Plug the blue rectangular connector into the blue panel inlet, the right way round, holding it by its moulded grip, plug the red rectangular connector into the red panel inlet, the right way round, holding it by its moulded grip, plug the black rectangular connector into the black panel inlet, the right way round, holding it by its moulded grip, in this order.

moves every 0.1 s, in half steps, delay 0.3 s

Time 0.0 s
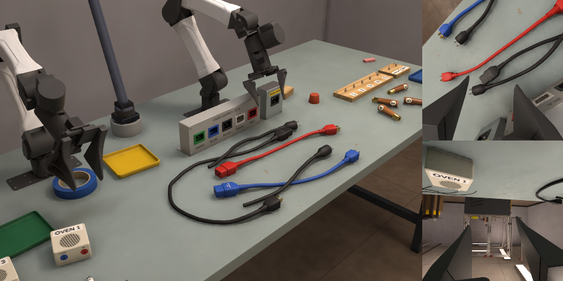C530 R427647466560552439562518576075 L540648566525586456407535515075

hold
R507504508501496504500 L499508508511502501500
R520510520505488512500 L497520521530508501496
R551514540509472519500 L496528530554516501500
R588516564514454525494 L502532536577528500493
R616520588516438528500 L506530534592538497500
R636524605518426530497 L513524534601546494494
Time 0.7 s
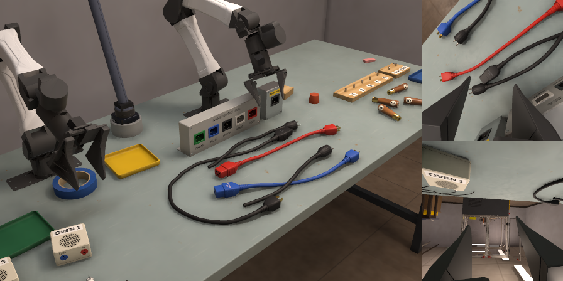C530 R432648469563555445555519581069 L540649566523591465408532523064

R641526616519418531500 L516518531601552492500
R642524621520416533496 L521514527600554490493
R636524620519414534500 L523514517590554488500
R632526621520416535496 L524520506577550488496
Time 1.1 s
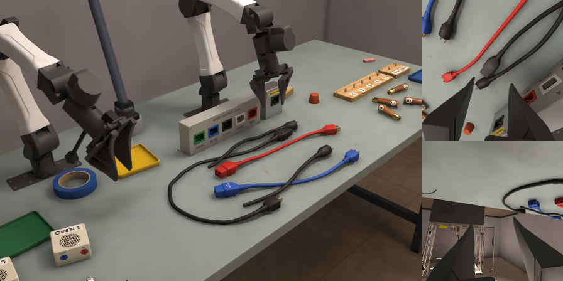C530 R451650481569565469526517595066 L542651565521598494415521549058

R623528621520416535500 L524536497558540487500
R619526619520416535497 L523554490535528488500
R618524609518420532500 L517562496519518491500
R619524598514428525497 L511558501510510496500
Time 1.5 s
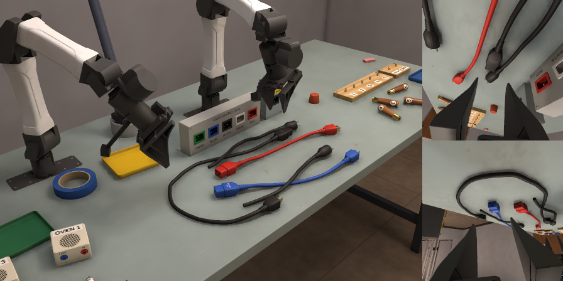C530 R478652499564577506480510597055 L545656563529592526432500574047

R608536579509444516500 L508542501
R591552556505460506500
R557562535
R524564519503488503500
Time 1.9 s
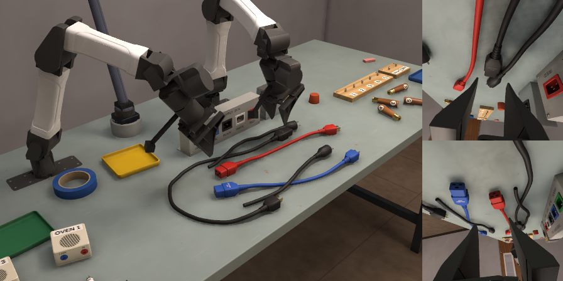C530 R498653511553581526451503587052 L546663563530590531436495577047

R507548508503496503500
R503528503
hold
R507506502
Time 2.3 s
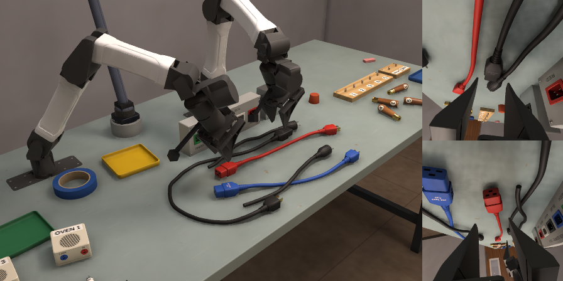C530 R503663516547582532444499583052 L546664563531590530436496577047

hold
R510506502500500497500 L506508498
R517512501498504494500 L509518492494500500500
R522522504496506493500 L512534492493500501500
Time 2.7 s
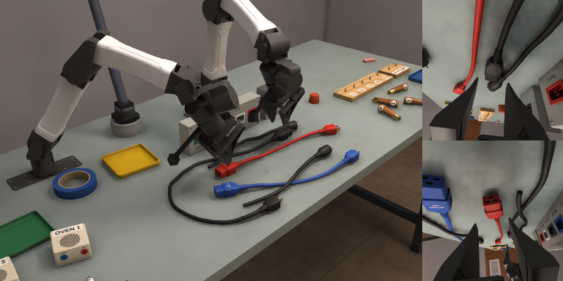C530 R503664516547582532444500583052 L546664563531590530436496577047

R522536507 L516546494
R521546509 L515554495493500501500
R519550507497504497500 L513556497
R515546505499502498500 L509550498496500501500
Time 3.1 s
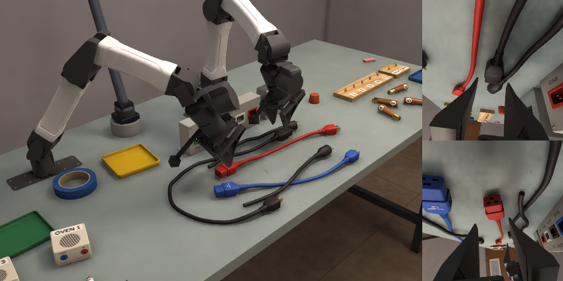C530 R504667517548582532444501583052 L547668563530591530435496576047

R511536504500502500500 L503540497497502503500
R507524502 L500526497
hold
L499508496498502501500
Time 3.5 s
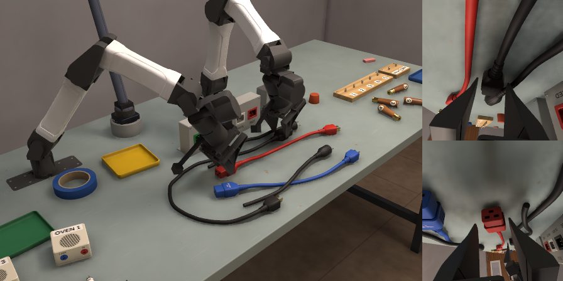C530 R505673518548582531445501583052 L548675565529591530435496576047

R504506499
hold
hold
R503504500 L500502497498500501500
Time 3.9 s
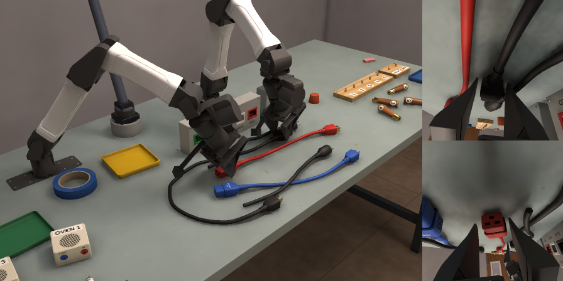C530 R506675518548582531445501583052 L548677565529591530435496576047

R504498502499502498500 L500498497497500500500
R503494503 L502494496496500498500
R504498505 L502496496
R503502503500500500500 L502500499497500500500
R503504503 L502502499498500501500
R503504500
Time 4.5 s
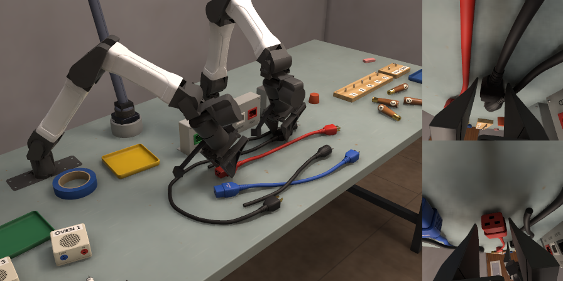C530 R506675519548582531445501583052 L548677565530591529435497576047

R503504500500502500460 L500502497498500501460
R503504500500502500460 L500502497498500501460
R503502500500502500460 L500502497498500501460
R503502500500502500490 L500500497498500501490
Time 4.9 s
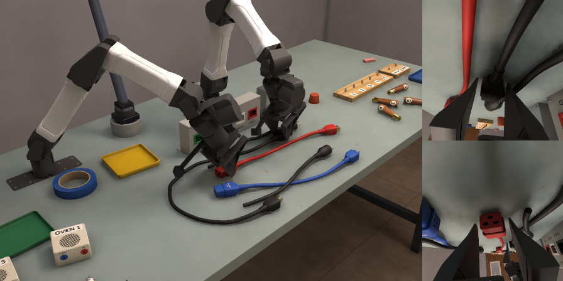C530 R506675519548582531444501583052 L548677565529591529435497576047

R503502500500502500490 L500500497498500501490
R503502500500502500490 L500500497498500501490
hold
hold
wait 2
